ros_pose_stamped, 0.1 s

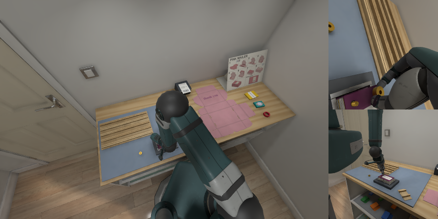R 260 380 71, 23 -3 -97, 19 98 1, 4, tips 13 33 124, 16 62 125, 7 43 67. Base. Head 26 57. Camera 2 204 955, 48 24 -84, 44 -90 0
pose: {position: {x: 0.2603, y: 0.3797, z: 0.0713}, orientation: {x: 0.098, y: 0.988, z: -0.005, w: 0.117}}
gripper: {position: 0.0041}
thumb: {thumb_x: 0.0132, thumb_y: 0.0335, thumb_z: 0.1236}
index: {index_x: 0.0161, index_y: 0.0617, index_z: 0.1247}
middle: {middle_x: 0.0067, middle_y: 0.0435, middle_z: 0.0671}
base: {forward: 0.0000, left: 0.0000, turn_left: 0.000}
head: {pan: 0.456, tilt: 1.001}

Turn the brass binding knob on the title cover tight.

pose: {position: {x: 0.2620, y: 0.3774, z: 0.0687}, orientation: {x: 0.301, y: 0.953, z: 0.011, w: -0.027}}
gripper: {position: 0.0000}
thumb: {thumb_x: 0.0172, thumb_y: 0.0455, thumb_z: 0.1196}
index: {index_x: 0.0171, index_y: 0.0507, index_z: 0.1207}
middle: {middle_x: 0.0067, middle_y: 0.0435, middle_z: 0.0649}
head: {pan: 0.454, tilt: 1.000}
